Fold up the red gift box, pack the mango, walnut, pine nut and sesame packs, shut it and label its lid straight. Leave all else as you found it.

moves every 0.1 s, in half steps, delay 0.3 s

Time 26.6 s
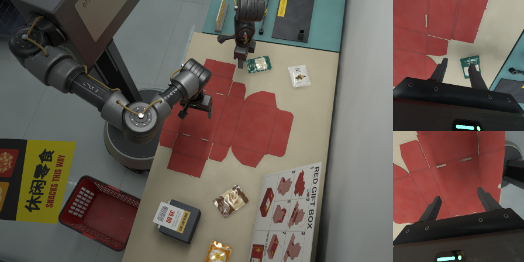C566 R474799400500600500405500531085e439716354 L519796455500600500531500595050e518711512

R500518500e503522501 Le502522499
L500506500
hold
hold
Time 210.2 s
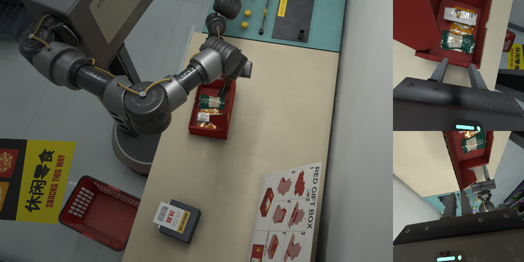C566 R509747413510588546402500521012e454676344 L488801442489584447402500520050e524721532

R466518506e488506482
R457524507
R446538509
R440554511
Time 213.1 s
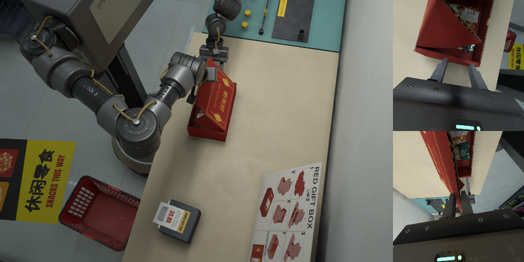C566 R486758417518588544402514512013e446683333 L488802442489584447402500520050e524722532

R540452495 L511482498500486500500
R533464495 L504492499
R521480498
hold
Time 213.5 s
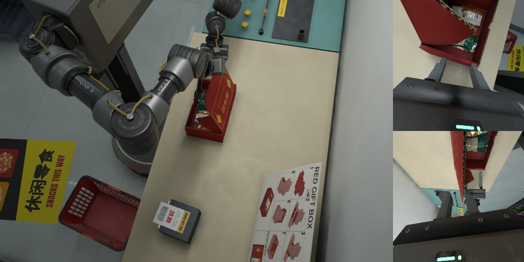C566 R496747416527586544404524512029e446677334 L490798442493585447401500513066e525719532

hold
hold
hold
R500500500
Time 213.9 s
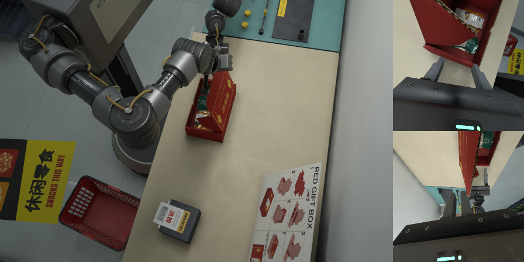C566 R499743416527586544404524512012e447675335 L490797442494585447401500512066e525719532

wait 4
R499500498 L499500498
R498502497
hold
hold
hold
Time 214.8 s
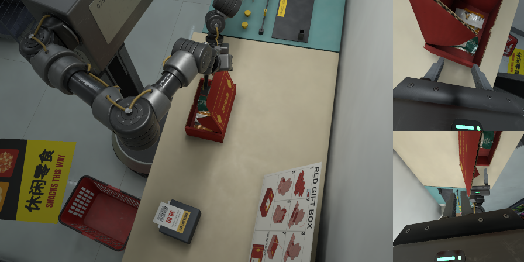C566 R499743415527586544404524512012e447675334 L490797442494585447401500512066e525719531

R468502495500518500516 L496504493500518500500
R443504490500532500500 L493510486500532500500
R444512491500526500500 L493516486500528500500
R471522495500512500500 L495520492
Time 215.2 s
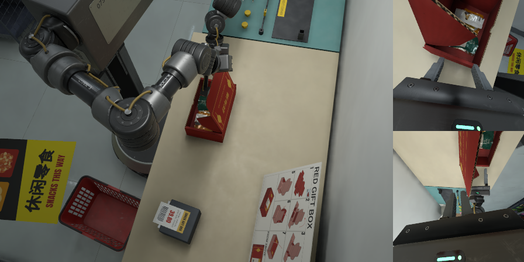C566 R499743415527586543404524513012e446675334 L490798442493585447401500513066e525719531

R496542498e502528499 L499520498
R512556500500500500479e504536502 L504518502
R516556499e504540502 L504518502e501506497
R512546497499500498500 L504520502e497506495
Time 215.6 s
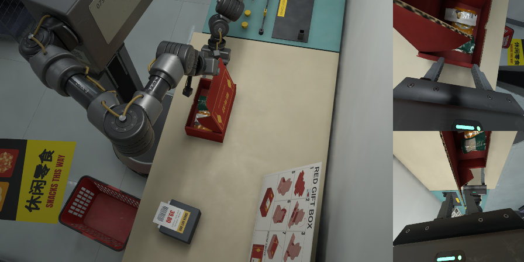C566 R490746413534586539407524527028e444678331 L488801439486585449404500527066e525720529

R507528496496500486500
R503516498493500471500
R504502499489500462500
R504502499487500458500
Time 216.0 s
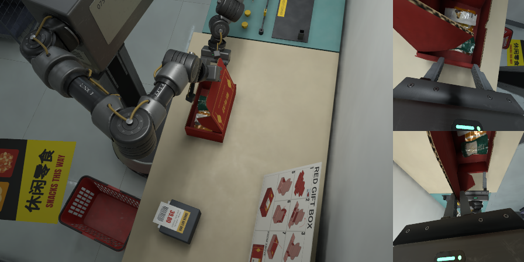C566 R492756413535586538407525527004e444685331 L488801439485584448404500528066e525720529

R508502497487500458500
R511502498489500457496
R515504497489500457497
R518504498490500459500
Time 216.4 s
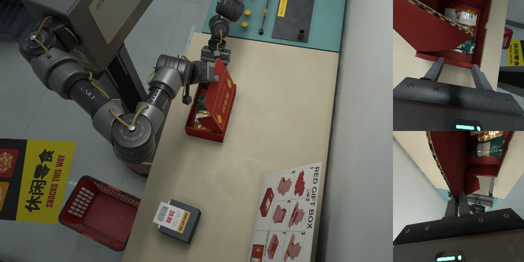C566 R492757413555577532417550524006e443691330 L488801439485584447404500528066e525720529

R518506498491500465507
R515502497492500467500e414636485
R512506500493500471518e400652497
R506504498496500486500e445584500
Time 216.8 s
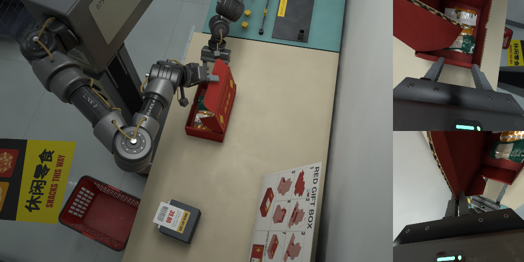C566 R494758413574562527433572519007e436709327 L488801439485584448404500528066e525720529

R498500501503500505500 L502520503
R493494504508500519500
R487496506510500529500
R481492503510500537500
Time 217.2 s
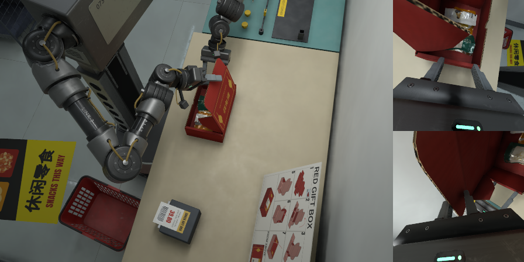C566 R495758412581553525443580516026e427722326 L488801439485584448404500528066e525720529

R475482502510500541500
R472466504510502544500
R473454503510502544486
R482446502509500539500
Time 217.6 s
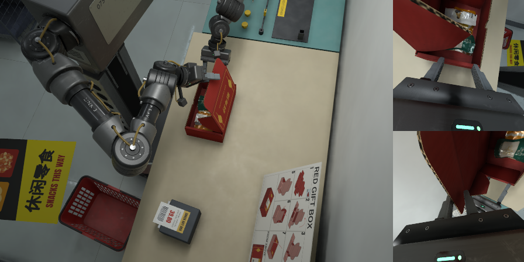C566 R491757414570565530429567521026e441696329 L489801439485584447404500528066e525720529

R490456499505500530500
R496476498504500517500
hold
hold
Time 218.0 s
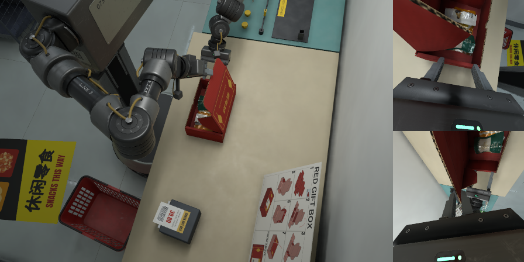C566 R486747415552579534414545525012e444676331 L489801439485584447404500528066e525720529

hold
R503500501
hold
hold
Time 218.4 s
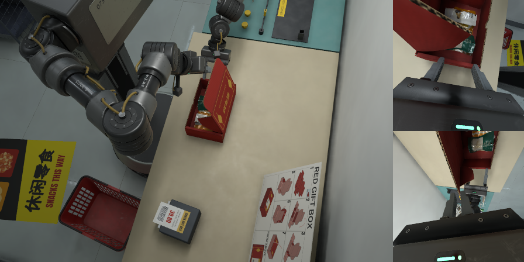C566 R486745415548581535412541526012e444674331 L489801439485584447404500528066e525720529

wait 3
R506502498
hold
R506502498
hold
hold
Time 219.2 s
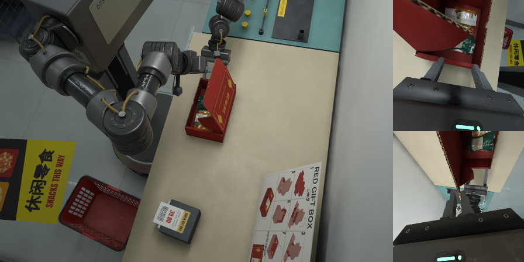C566 R486745415548581535412541526012e444674332 L489801439485584447404500528066e525720529

hold
R516508495502500506500e500500500
R529514490503500512500e498504497
R529518490503500512500
R517518493503500508500
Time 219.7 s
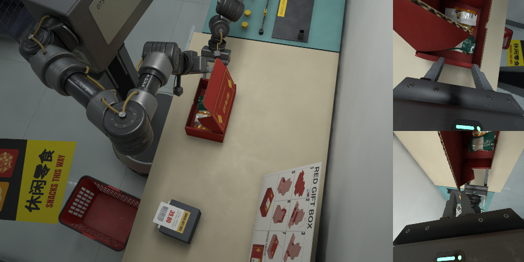C566 R486745415548581535412541526012e444675331 L489801439485584447404500528066e525720529

R508516497
R505514497
R506512498
R503516498
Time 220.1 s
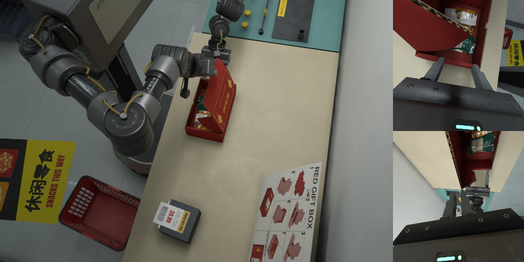C566 R491749414542583536410534526012e444677331 L489801439485584447404500528066e525720529

R494524502498500497500
R483534504497500492500
R480544506496500491500
R477550505496500491500
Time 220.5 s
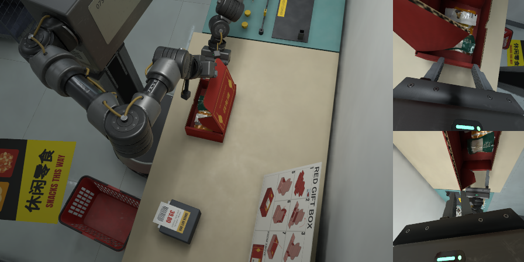C566 R490750414543583537410535527012e444679331 L489801439485584447404500527066e525720529

R480556506496500491500
R483554504497500492500
R491538501498500494500
hold
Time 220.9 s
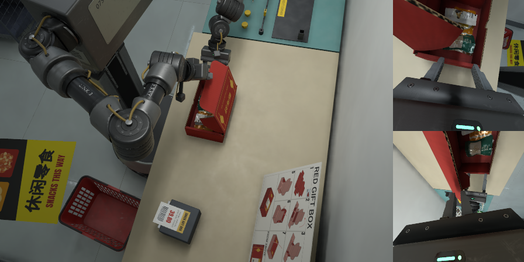C566 R485757415548581535412541525012e444687331 L489801439485584447404500527066e525720529

R503506498
hold
hold
R503522498
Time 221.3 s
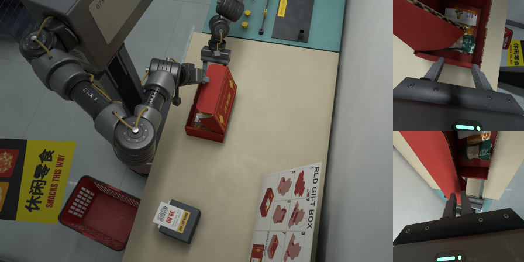C566 R483763416550579534414544525012e443692330 L489801439485584447404500527066e525720529

R502538499
R503548498e492540503
R503546498e491538501
R493544500e487544499
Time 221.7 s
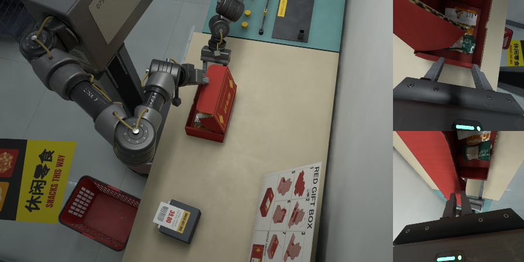C566 R483766416550579534414544525012e442696330 L489801439485584447404500527066e525720529

R478546503
R470548505499500503500
R467552505501502504500
R470554505501502504500
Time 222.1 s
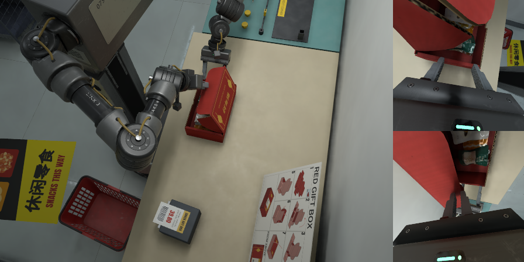C566 R481774417550579534414544525012e440704330 L489801439485584447404500527066e525720529

R472558504502500506500
R479558502502500506500
R486552500
R494536499499502503500
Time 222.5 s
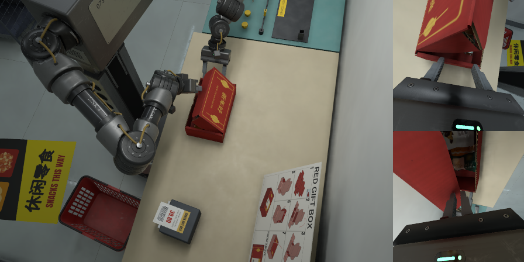C566 R474784418548580535413541525011e436715330 L489801440485584447404500527066e525720529

R501518497
hold
hold
hold
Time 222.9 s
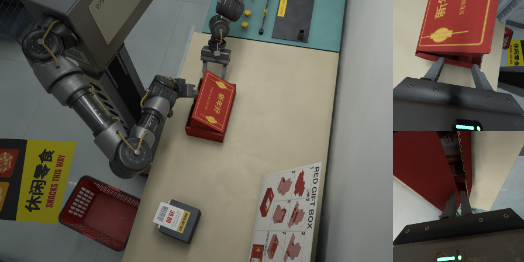C566 R471791419547581536412539526011e432722330 L489801439485584447404500527066e525720529

R502516496499500503500e501502502
R499532498e492516503
R494540499
R493538500499502503500
R491528501504502517500
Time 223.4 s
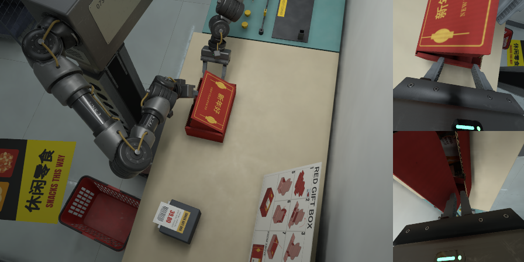C566 R470793419545582536411538525011e431723330 L489801439485584447404500527066e525720529

R489518502508502531500
R493508500511500538500
R496504501510500541500
R499500498510500541500
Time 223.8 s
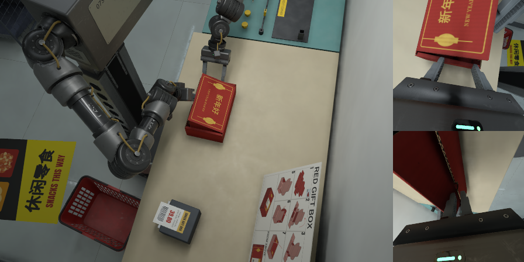C566 R468799420538584538408529527011e432725331 L489801439485584448404500527066e525720529

R499496498510500541500
R499496498512500540500
R498496501512500540500
R494504502510500541500e525490520
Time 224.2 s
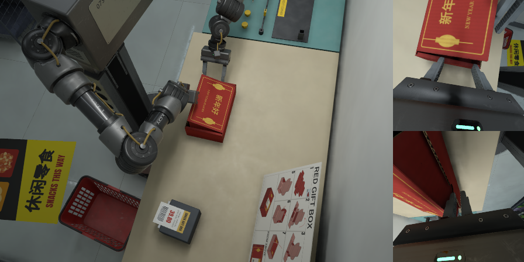C566 R466799420514589544404502528011e437719333 L489801439485584447404500527066e525720529

R491508504510500541500
R489514502510500541500
R489520502512500540500
R489526502511500536500
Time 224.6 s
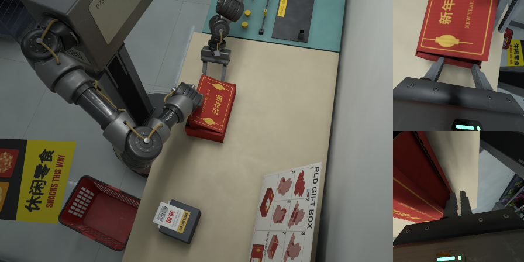C566 R464799421490586551407474527011e442717336 L489801439485584448404500527066e525720529

R492526503509500532500
R498518501506500520500
R503508498
hold
